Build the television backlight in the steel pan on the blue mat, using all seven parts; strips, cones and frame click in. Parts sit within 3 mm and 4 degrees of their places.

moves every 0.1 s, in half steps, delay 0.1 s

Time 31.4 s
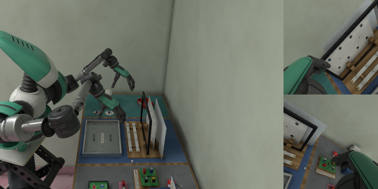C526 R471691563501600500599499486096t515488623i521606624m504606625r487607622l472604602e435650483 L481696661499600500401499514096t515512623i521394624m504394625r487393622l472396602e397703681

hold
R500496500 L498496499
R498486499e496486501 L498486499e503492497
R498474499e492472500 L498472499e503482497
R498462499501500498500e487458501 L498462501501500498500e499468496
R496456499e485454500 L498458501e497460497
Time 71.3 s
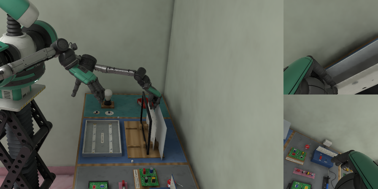C526 R450640518501600500598499483096t515488623i521606624m504606625r487607622l472604602e365612465 L527711633492600499402492480000t515459624i517449625m506456572r490460564l479461558e428662662

Lt503478490i504522490m500500497r500500497
Lm500500497r500500497l501500497
Lm500500497r500500497
Lm500500497r500500497l500500498
Lm500500497r500500497l500500498
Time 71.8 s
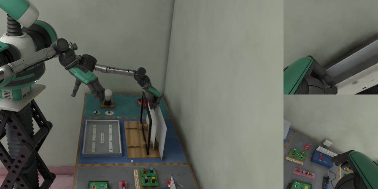C526 R450640518501600500598499483096t515488623i521606624m504606625r487607622l472604602e365612465 L527711633492600499402492480000t515459624i517449626m506456568r490460561l479461555e428662662

hold
Lm500500497r500499498l500499498
L500498500
L500488500
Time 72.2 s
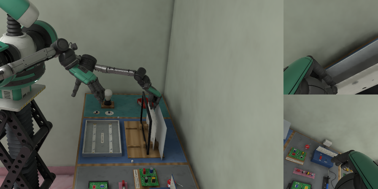C526 R450640518501600500598499483096t515488623i521606624m504606625r487607622l472604602e365612465 L527711633492600499402492480000t515459624i517449625m506456564r490460558l479460552e428662662

L500476500m500499499r499499499l500499499
L500456500501500498500
L498434499499500496500e503484521
L498408499500500492500r500498499l500499499
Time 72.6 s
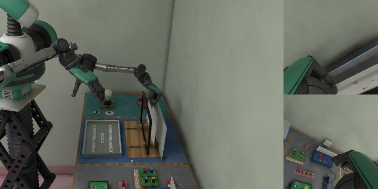C526 R450640518501600500598499483096t515488623i521606624m504606625r487607622l472604602e365612465 L527702633493600499402493480000t515459624i517449625m506455563r490459557l478459551e428660665

L498390501501500488500
L498374499
L498366499501500496500
L501360498
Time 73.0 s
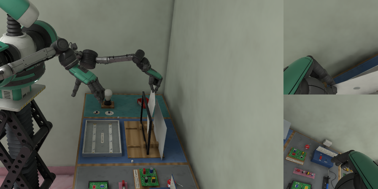C526 R450640518501600500598499483096t515488623i521606624m504606625r487607622l472604602e365612465 L526680633499600500402499480000t515458624i517449626m506455563r490457556l478458551e429656668

L499360498500502500500
L485370496
L465386493500506500500e513456507
L432418482500516500500
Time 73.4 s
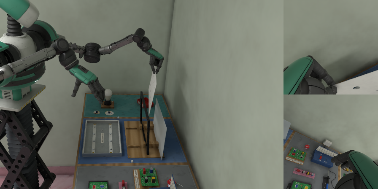C526 R450640518500600500598499483096t515488623i521606624m504606625r487607622l472604602e365612465 L523649632500600500402500481000t514458624i517449626m506455563r490457556l478458551e435643667

L404452471500528500500
L385488458501542498500
L375510449501554498500
L374522444500560500500
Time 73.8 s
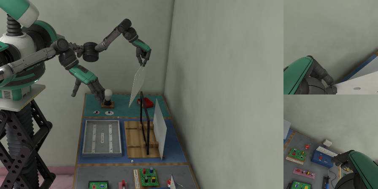C526 R450640518501600500599499483096t515488623i521606624m504606625r487607622l472604602e365612465 L504644625502600500400502504000t514458624i517449626m506455563r490457556l478458551e432646673

L377524447500560500500
L387530456499562502500
L399534465501564504500
L412538475504566507500t505479491
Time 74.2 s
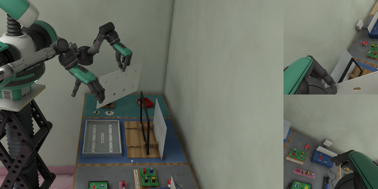C526 R450640518501600500598499483096t515488623i521606624m504606625r487607622l472604602e365612465 L479649616502600500412502547000t514458624i517449626m506455563r490457556l478458551e422655682

L420542481506568508500
L433546487511566505500
L445552490516564502500
L461558492525562498500
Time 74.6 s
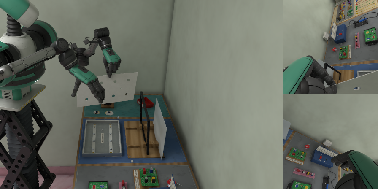C526 R450640518501600500598499483096t515488623i521606624m504606625r487607622l472604602e365612465 L463658613501600507443495582000t515458624i517449626m506455563r490457556l478458551e416660687

L473560493530560495500
L481562495533558492500
L482564497534556490500
L482564499534556490500
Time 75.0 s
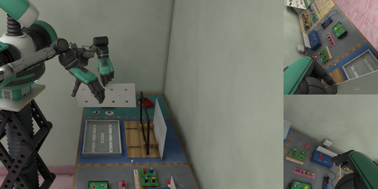C526 R450640518501600500598499483096t515488623i521606624m504606625r487607622l472604602e365612465 L457671613513596527483476595000t515458624i517449626m506455563r490457556l478458551e415660687

L480562499534558490500
L480562499534558490500
L479564501534556490500
L479564501536556491500
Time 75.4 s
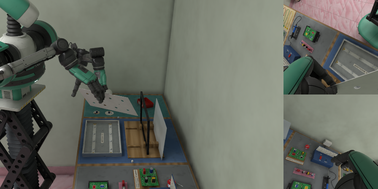C526 R450640518501600499598499483096t515488623i521606624m504606625r487607622l472604602e365612465 L454684613534585540519452586000t515458624i517449626m506455563r490457556l478458551e416660686

L479564501536556491500
L481564501534556490500
L479566503532556488500
L474568504530552479500
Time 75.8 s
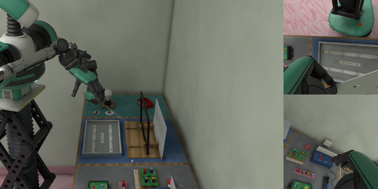C526 R450640518501600500598499483096t515488623i521606624m504606625r487607622l472604602e365612465 L451698614557571541545431557000t515459624i517449626m506455563r490457556l478458551e416661685

L469572506528548470500
L467576508524544463500
L464578505519540458500
L460576504515534460500
